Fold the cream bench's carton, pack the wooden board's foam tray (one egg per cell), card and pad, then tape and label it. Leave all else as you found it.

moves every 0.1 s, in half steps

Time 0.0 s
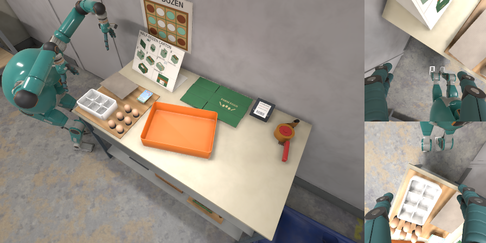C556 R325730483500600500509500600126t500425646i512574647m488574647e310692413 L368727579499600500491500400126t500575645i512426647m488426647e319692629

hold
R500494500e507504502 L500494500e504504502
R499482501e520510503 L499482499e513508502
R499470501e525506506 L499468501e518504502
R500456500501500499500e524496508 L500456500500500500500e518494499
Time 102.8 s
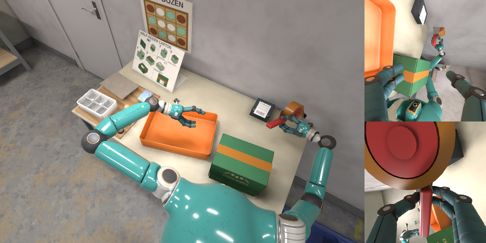C556 R637740410441529576509595471016t500484643i512518646m488516645e647758303 L516711396592538490538407500085t500552646i512449646m488449647e410682348

R542590474500506500500
R527586482
R514574489497498497500
R509548492489488488500
R507526490481480483500
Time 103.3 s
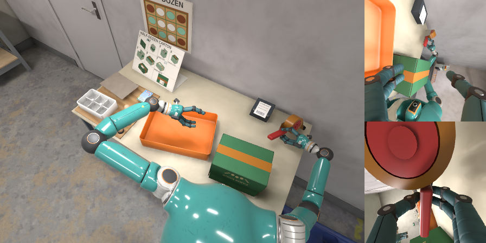C556 R644761405441533574512594467016t500484643i512518646m488516645e645763297 L516711396592538490538407500085t500552646i512449646m488449647e410682348

R510510488479478481500
R509508486479476481500
R509506486478476480500
R509506489478476480500
R509506489481478477500
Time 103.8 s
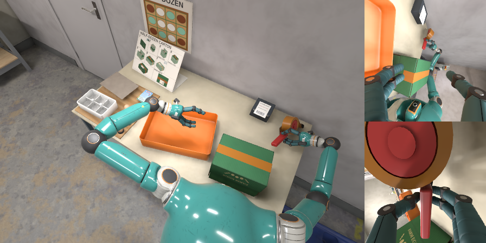C556 R647764401435557550536581454016t500484643i512518646m488517645e652749306 L516711396592538490538407500085t500552646i512449646m488449647e410682348

R507508487482480476500
R507508487482480476500
R506506489482478476500
R506508489484478474500
R507510490485480473500
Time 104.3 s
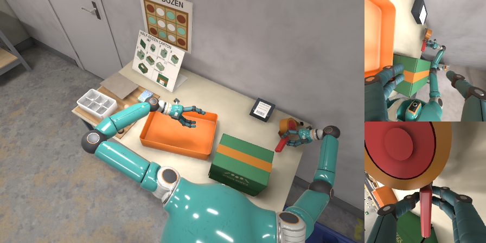C556 R649767397442578526562562452016t500484644i512518646m488517646e652738315 L516711396592538490538407500085t500552646i512449646m488449647e410682348

R506510489485482473500
R506510489487482471500
R506512489488484470500
R504512490488484470500
R502514490488486470500
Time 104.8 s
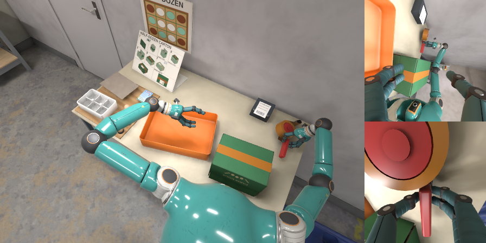C556 R651772393464593506583535457016t500484644i512517645m488517646e651733320 L516711396592538490538407500085t500552646i512449646m488449647e410682348

R502512493489488469500
R502512493491488470500
R500512494492490472500
R499510496494494476500
R497510497493496479500t500518492i500483493m500487495e500494503
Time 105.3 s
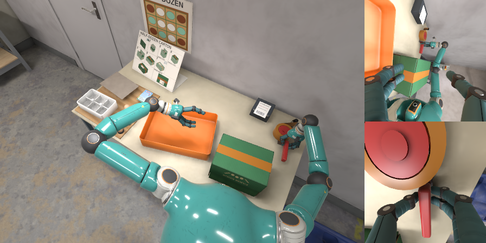C556 R652775391491599494593507463016t500483644i512516645m488516645e650733322 L516711395592538490538407500085t500552646i512449646m488449647e410682348

R497508497496498487500t500507497i500495498m500496499
R500508497t500499500i500501501m500501501
Rt500498500i500502500m500502500
Rt500497500i500503500m500503500
Rt500496500i500504500m500504500
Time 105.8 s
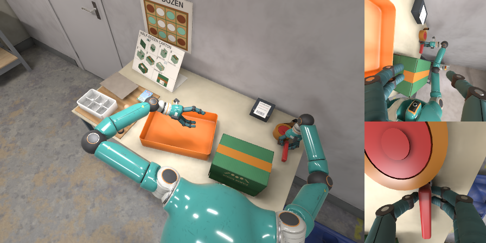C556 R652776391497600493593500464021t500481644i512519646m488519645e650732322 L516711395592538490538407500085t500552646i512449646m488449647e410682348

R501506499500500500500t500488501i500511501m500511501
Rt500488501m500511501
Rt500492501
Ri500504500
hold
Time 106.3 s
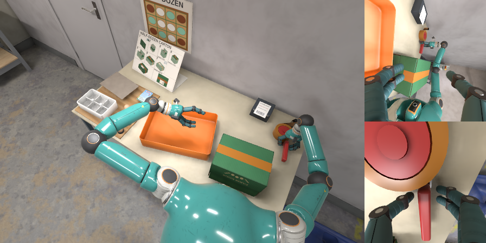C556 R652776391497600493593500464045t500469645i512530646m488530646e650732322 L516711395592538490538407500085t500552646i512449646m488449647e410682348

Rt500499500
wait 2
R500472500e507474502 L511516517489492503500t500499500i500503500m500503500
R499442501e516448502 L523534536476482504500
R500428503e515438505 L534548553464476506500t500498500
R501434504500496500500t500496500i500505500m500505500e511442503 L539558565459470509500t500499500i500503500m500502500
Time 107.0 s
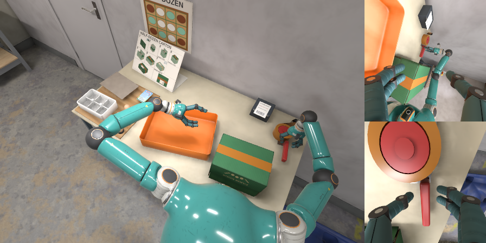C556 R652766391497600493593500464046t500468645i512531646m488530646e652724322 L520718402592539494540410520082t500551646i512451646m488452647e413685355

R505444517516478499500t500487500i500513500m500513500e516460488 L542558568457468510500t500492500i500507500m500507500
R509460527533460499500t500484500i500516500m500517500 L542560568454466510500t500499500i500502500m500502500
R515474539542450498500 L545560568454466510500i500498500m500498500
R519484549545446498500 L544558566456468509500
R518488554544444497500 L534548556463472508500
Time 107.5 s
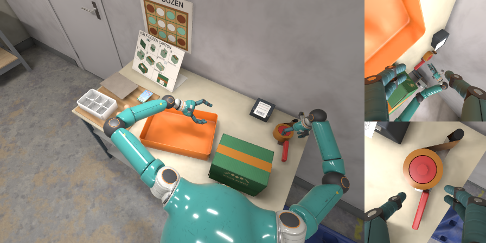C556 R655756401496598521600504501078t500452645i512547647m488547646e658719316 L532735421588547503534433565079t500549646i512453646m488453647e425694373

R519486551545444495500 L526538542473478506500m500499500
R512484538547444497500 L514520523484488504500
R506484524545444498500 L504506507
R500480508545444498500
R496480493547444497500
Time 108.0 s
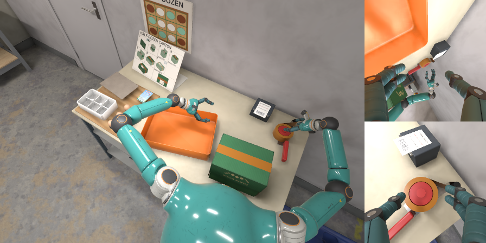C556 R657751410477581553585490551079t500451645i512547646m488548646e661725308 L536740428586551505529443577080t500549646i512452646m488452647e429696377

R488484476547444497500
R484488460547444497500
R481490451545444498500
R480494447545444498500
R480496450544444497500
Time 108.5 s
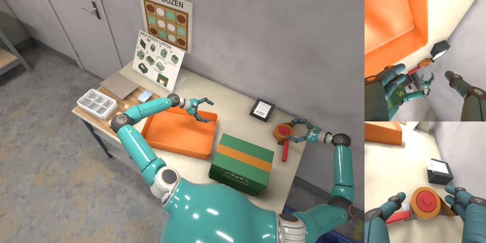C556 R652747400446555564549459577079t500451645i512547646m488548646e663737294 L536740427586551505529443577080t500549646i512452646m488452647e429696377

R483496456541448497500
R489498474527468499500
R497502491510488499500
hold
R499500501
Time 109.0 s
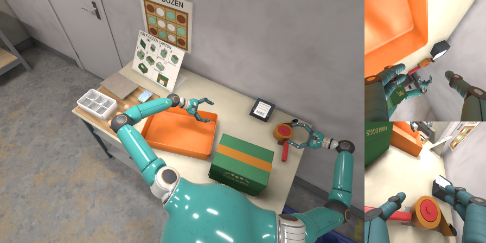C556 R649746394431543558529442576079t500451645i512547646m488548646e662741293 L536740427586551505529443577080t500549646i512452646m488452647e429696377

hold
hold
B497500499
B488502495
B475503490
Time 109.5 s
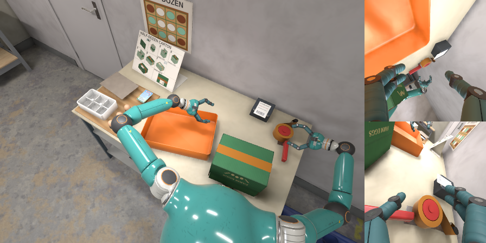C556 R649747391432543559530443577079t500451645i512547646m488548646e661741290 L536740425586551504530443577080t500549646i512452646m488452647e429696376

B462505485
B452506481
B445507478
B440508476
B438508475
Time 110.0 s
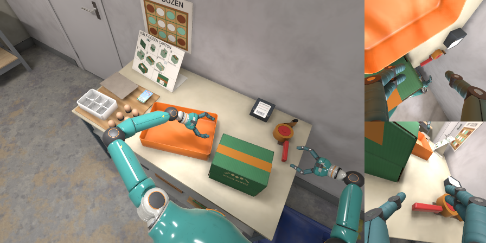C556 R643747355437543564536443574079t500451645i512547646m488548646e648741257 L533740398586551497536443574080t500549646i512452646m488452647e424696360

B440508476
B445508478
B452506481
B462505484
B473503489
